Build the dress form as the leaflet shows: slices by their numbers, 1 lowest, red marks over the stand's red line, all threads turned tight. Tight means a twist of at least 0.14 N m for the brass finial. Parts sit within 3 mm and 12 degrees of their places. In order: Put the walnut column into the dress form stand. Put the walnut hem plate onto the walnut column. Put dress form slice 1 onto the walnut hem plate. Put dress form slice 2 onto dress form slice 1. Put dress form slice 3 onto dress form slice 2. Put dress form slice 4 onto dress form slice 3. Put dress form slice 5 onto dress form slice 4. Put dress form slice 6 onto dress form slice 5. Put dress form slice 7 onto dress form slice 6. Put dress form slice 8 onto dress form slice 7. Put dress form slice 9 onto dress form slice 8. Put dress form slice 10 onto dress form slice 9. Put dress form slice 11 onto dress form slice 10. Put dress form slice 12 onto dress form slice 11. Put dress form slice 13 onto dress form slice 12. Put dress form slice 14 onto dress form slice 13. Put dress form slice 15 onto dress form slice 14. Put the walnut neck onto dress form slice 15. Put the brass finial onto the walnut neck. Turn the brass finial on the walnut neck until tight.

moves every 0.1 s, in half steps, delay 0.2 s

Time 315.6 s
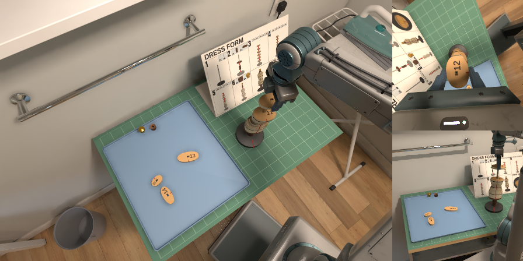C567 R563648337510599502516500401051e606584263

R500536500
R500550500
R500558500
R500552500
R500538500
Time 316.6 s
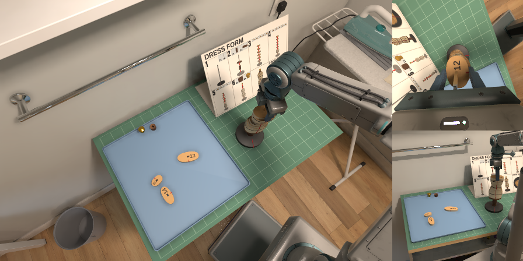C567 R563666336510599502516501401051e608587267

hold
R500502500500500500517
hold
hold
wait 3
R487486498
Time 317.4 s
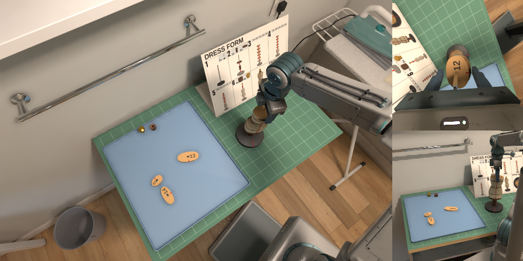C567 R563666336510599502516500401068e608587267

R471472495e490500502
R447462489
R430466483499500502500
R412492474498500504500
R402524467498500504500
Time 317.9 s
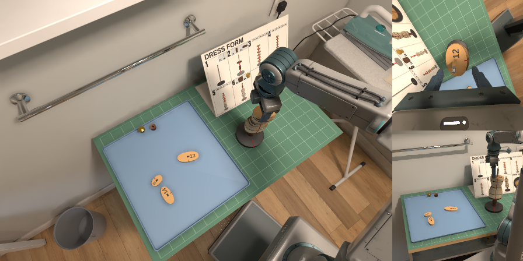C567 R555660335510599502516500401068e605587267

R402548464498498504500
R406558464500498504500e463520529
R412564465499500506500e464524531
R415568464e458526530
R415572464500498504500e454530530
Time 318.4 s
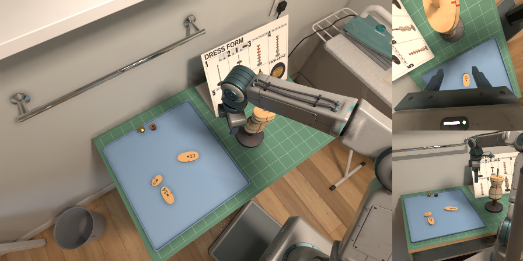C567 R530670326507600501516500401068e594590273

R417574465500498504500
R423578466498500504500
R427578468500500504500
R434576471500498504500
R444570474500498504500
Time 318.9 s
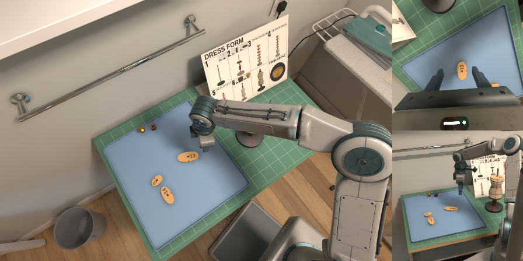C567 R508690317504600500517500401068e581598281

R458564481e467538522
R469556487500500504500
R481542493
R491526496
R497512496
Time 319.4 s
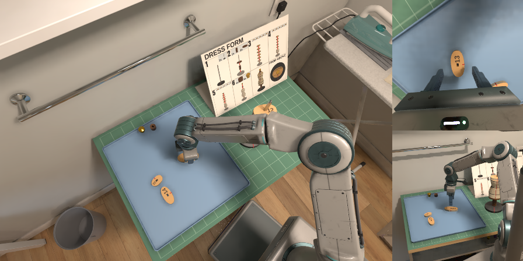C567 R496707312500600500518500402068e570608287

hold
hold
hold
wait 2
R499508502500500500487
R499518502
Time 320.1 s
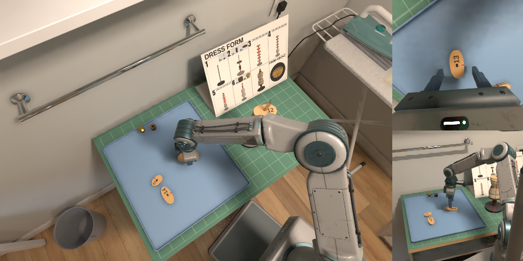C567 R495710311500600500518500402068e569609287

R499528502
R501534503
R502536501
R500532500
R500524500
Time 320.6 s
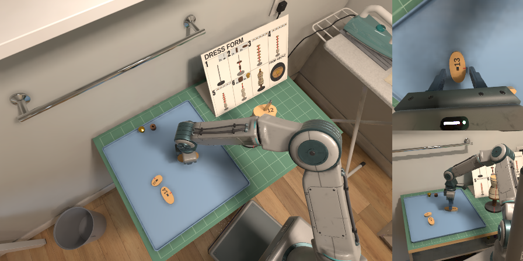C567 R495716312500600500518500402055e567612289

R500518500
hold
hold
hold
R500500500
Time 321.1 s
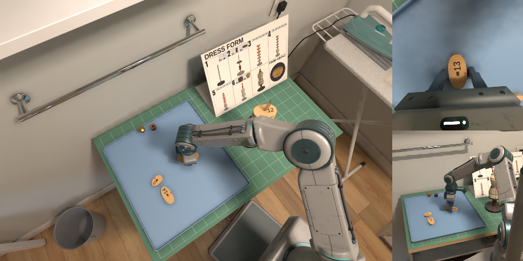C567 R495721312500600500518500402055e566615290

R500500500500500500460
R500500500498500499460
R500500500500500500460
R500500500500500500500
hold
hold
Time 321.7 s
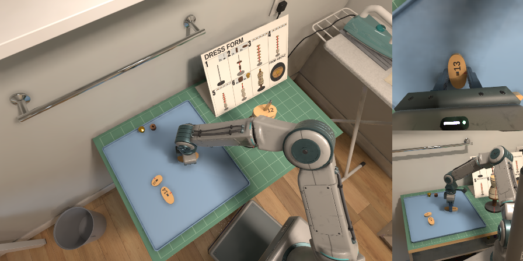C567 R495721312500600500518500402041e566615290

R500478500
R502454501
R513428502e529464486
R529412501
R549400504
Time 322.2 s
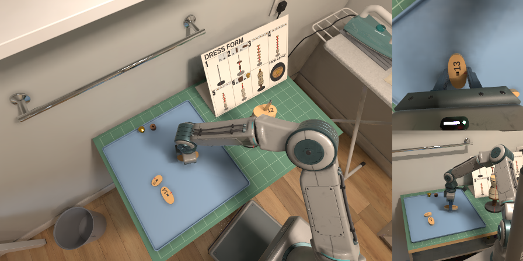C567 R495716312500600500518500402041e567613289

R564396505
R572398507500502500500
R579400508e572444453
R581402509e571450453
R582404510e564454447
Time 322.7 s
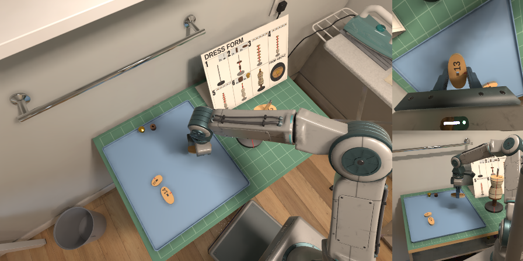C567 R508690313500600501517501402041e582597280

R583406512
R585408513
R587410519
R586412520500502500500
R582420523
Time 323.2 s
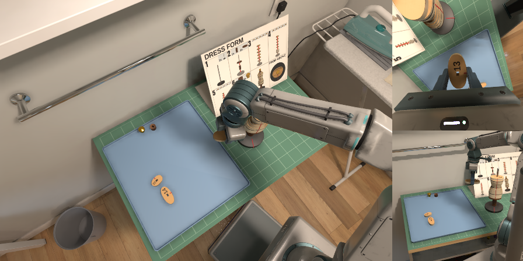C567 R530665316500600500517500401041e599584265

R575430524e529488472
R565446526e524498487
R554460527e517502497
R537476525
R521488520
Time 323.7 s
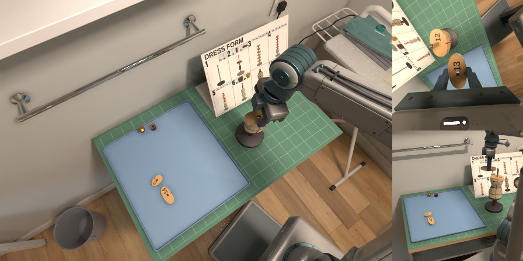C567 R551645322499600500516500401041e607579255

R510496512
R503500504
hold
hold
R505500512
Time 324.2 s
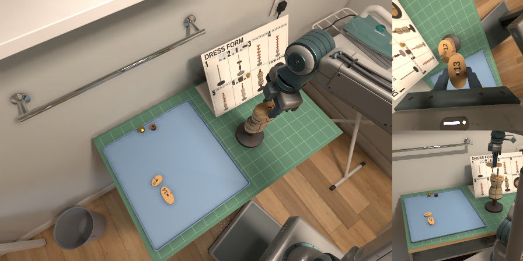C567 R557641326500600500516500401041e609580256

R511500523
R517504538
R522510545
R520514541
R514518529
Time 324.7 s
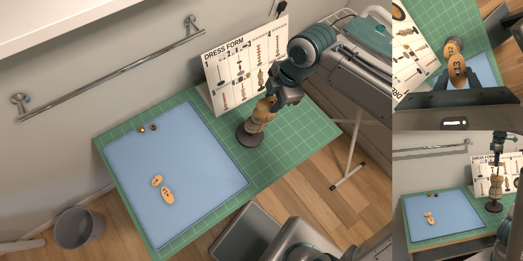C567 R559642332500600500516500401041e609582259

R508518515
R502518505
R500518500
R500518500
hold
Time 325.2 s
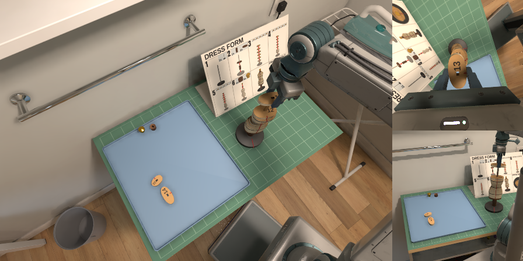C567 R562647337500600500516500401041e611586264

R500504500
hold
hold
R500506500
R500516500
R500526500e510506507
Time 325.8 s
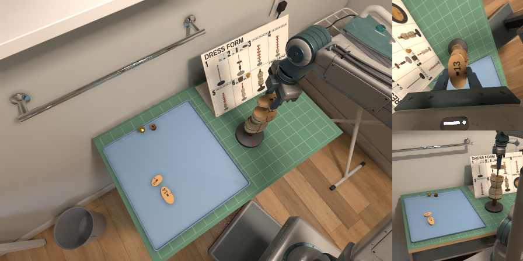C567 R562649337500600500516500401041e611586265

R500534500
R500546500
R498550499
R498542499
R500528500
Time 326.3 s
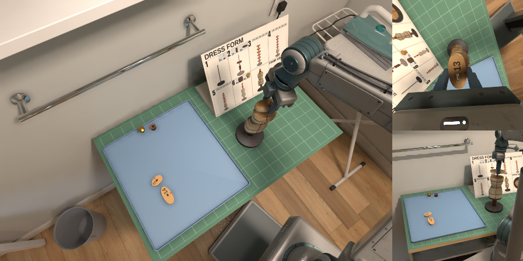C567 R562658337500600500516500401041e613587266

R500516500
R500510500
R500506500
hold
hold
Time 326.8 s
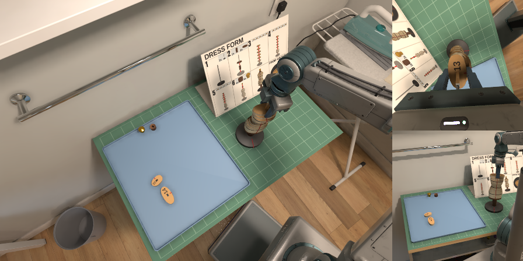C567 R562663337500600500516500401041e613589268

R500502500500500500517
hold
hold
R500500500
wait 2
R486484497
R468470493500502500500
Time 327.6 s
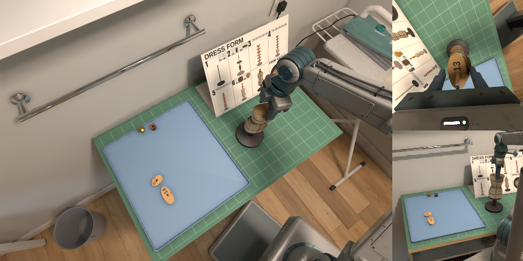C567 R562664337500600500516500401058e613589268

R444462483500510500500
R427468472500518500500e463490497
R415490455500526500500
R407516440498532499500
R404532432497534501500
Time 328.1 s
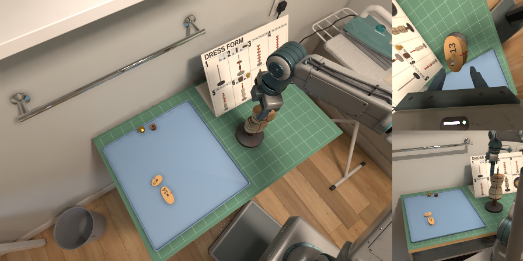C567 R551657334500600500509500400058e607587267

R405540430499532502500
R412546429500532500500e453496496
R413548428500532500500e452502503
R412552429499530502500
R414554430497530501500
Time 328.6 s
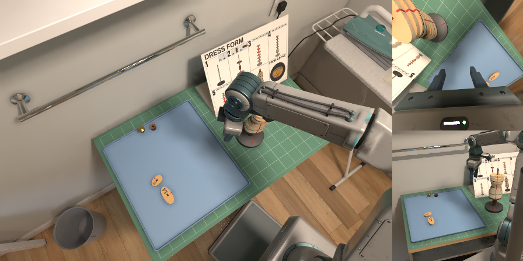C567 R527665317500600500479500402058e594584265

R417556429498530499500
R418558432500530500500
R420560431500530500500e435518510
R420562431499532502500e432524511
R421564434499532502500e425526507
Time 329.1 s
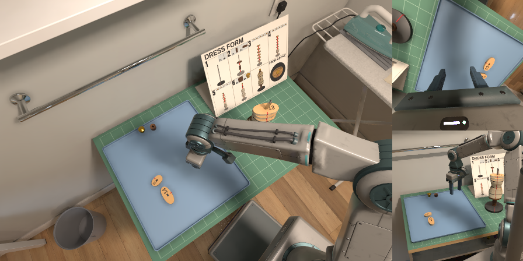C567 R504680298500600500452500412058e577586266

R424564433500532500500e421530501
R430564438500530500500
R439562447500528500500
R453556459499524502500
R464548469499520502500
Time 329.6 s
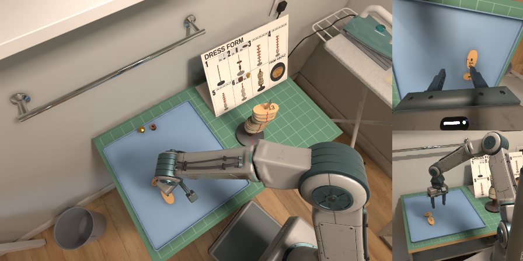C567 R483698280500600500429500429058e557594267

R479536480500516500500
R489526490500510500500
R497514496
R500504500500502500500
hold
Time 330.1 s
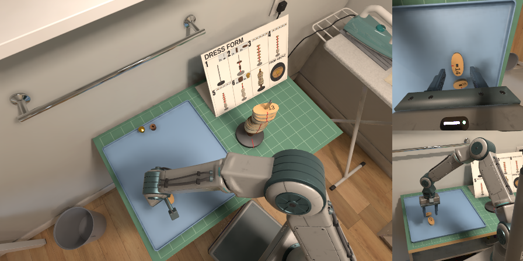C567 R475709273500600500418500443058e546599266

hold
R502508501499500502491
R502516501
R501526503
R499532502
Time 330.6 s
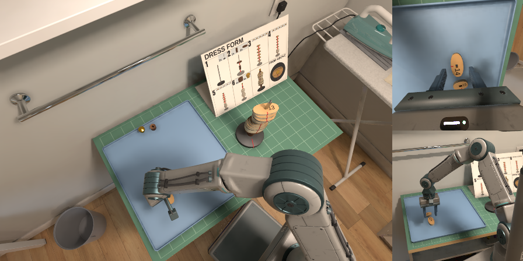C567 R475710273500600500418500443049e545600266

R499534502
R500530500e488516510
R500524500e491514509
R500518500e495510506
hold
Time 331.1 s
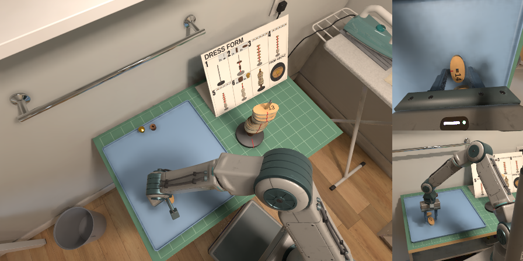C567 R475718273500600499418500443049e542604268

R500502500
hold
hold
R500500500500502500460
R500500500500502500460
R500500500500500500465
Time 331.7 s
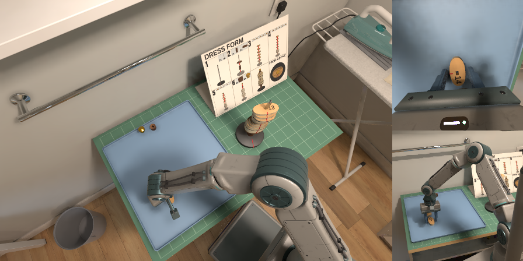C567 R475721273500600500418499443049e542605269

hold
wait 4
R500478500
R504456502500502500500
R517436506500518500500
R533428514500534500500
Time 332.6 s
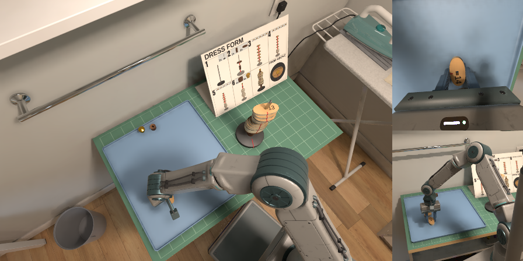C567 R475719274500600499417499444035e542604269

R554422527500546500500
R572422534498550499500
R583422539498552499500e576442469
R586426543499550497500e575448466
R589428545501550498500
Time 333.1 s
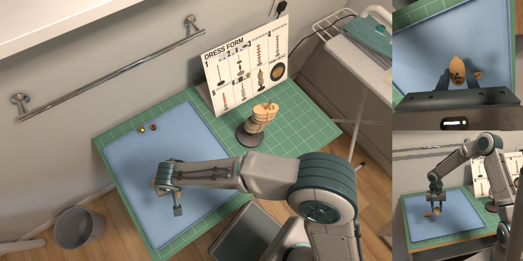C567 R486700279499600500404499472035e555590262

R589430545501550498500
R591432546498548499500
R590434547498548499500
R591436550498548499500
R592434548501548498500
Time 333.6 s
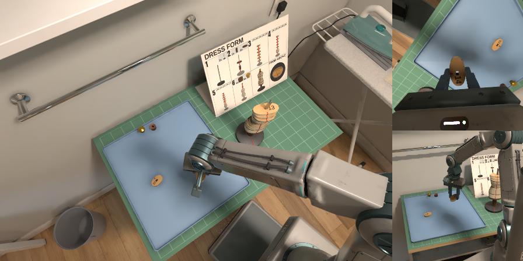C567 R510681290499600500402499519035e574577250

R593436551501550498500
R592436553500550500500
R591438554498550499500
R591440554498550499500
R590440556501552498500
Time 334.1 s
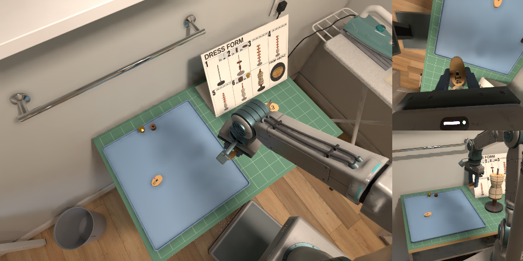C567 R534663303499600500421499561035e583572238

R586442556501552498500
R575448555500548500500
R564458554500544500500
R549468549500540500500e514508529
R533476541500534500500
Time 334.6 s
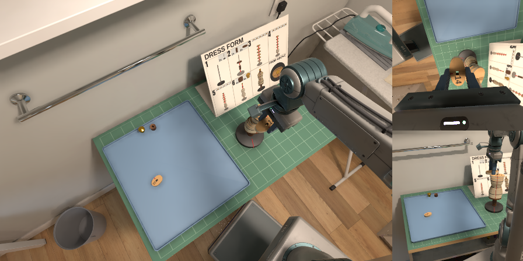C567 R557647318499600500457500590035e588571237

R519486529500524500500
R506494519501516498500
R500498509
R498498504500502500500
hold
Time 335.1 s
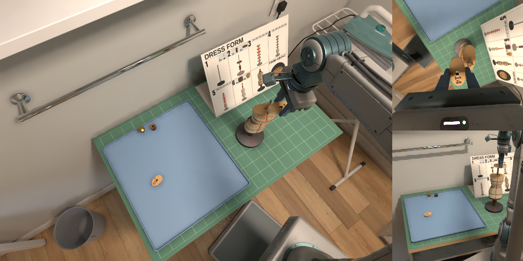C567 R565642327500600500484500599035e589573244

hold
R497502510
R495502520
R491504531
R488506538
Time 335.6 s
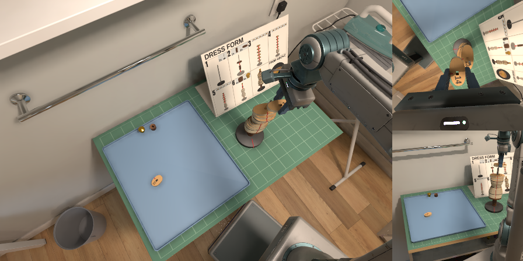C567 R565642329500600500485500599035e589573245

R489510535
R492514525
R496516513
R498516504
R500518500
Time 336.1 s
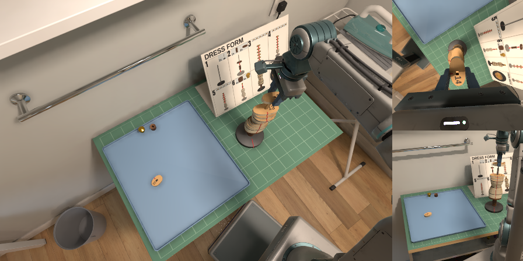C567 R562644337500600500484500599035e588577253

R500516500
R500512500
hold
hold
hold
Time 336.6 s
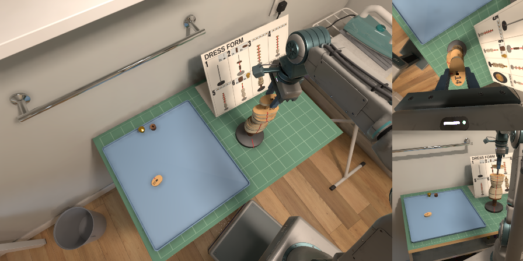C567 R562648338500600500484500599035e588578254

R500506500
R500516500
R500526500
R500534500
R500540500
R500538500
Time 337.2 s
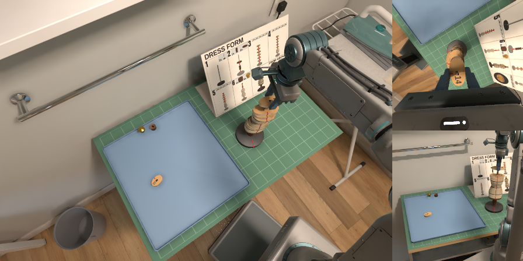C567 R562651337500600500484500599035e588578255

R500530500
R500520500
R500510500
hold
R500502500
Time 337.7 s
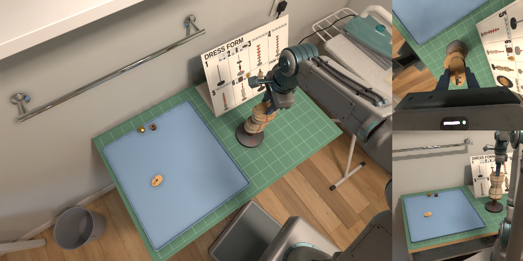C567 R562660337500600500484500599035e588579256

hold
R500502500500500500517
hold
hold
hold
hold
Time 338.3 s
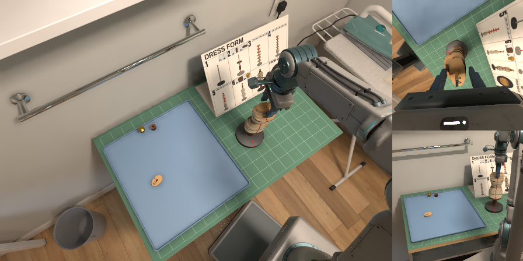C567 R562660337500600501484499599052e588579256

hold
R500478500
R500454500
R498428499
R491418496497496501500e504496488
R453448477496486504500e497496492
R415492455493478505500e487496491
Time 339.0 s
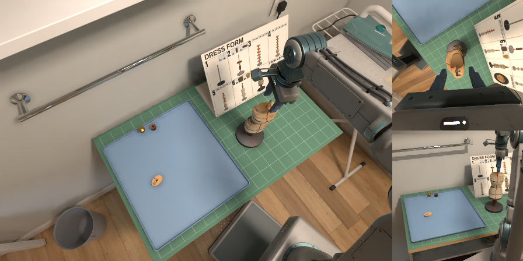C567 R562649337500600501484499599052e588578255

R391528446493476505500e478498496
R391544446495480506500e476502499
R398554449495482506500
R398556449495482506500
R398560449496482507500
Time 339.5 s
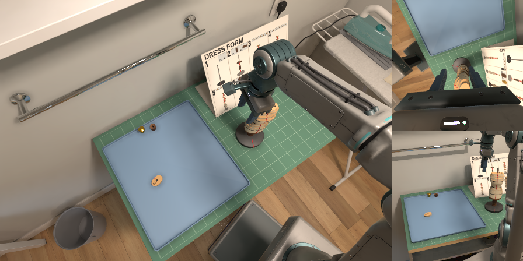C567 R539651326495600495466503594052e584577253

R401562448496484507500
R402562449496484507500
R402562451496482507500e466522528
R403564452497484505500e462528532
R405568453497484505500
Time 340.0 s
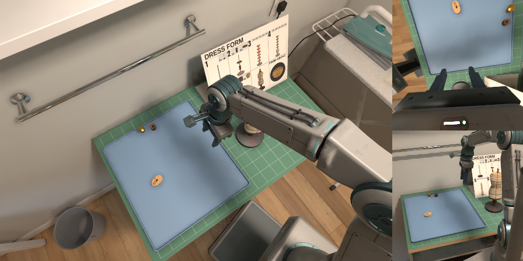C567 R512668312491599490451505587052e575581257

R403570452498484508500
R406570451498484508500
R408570452498484508500
R411572455496484507500
R418570459496484507500
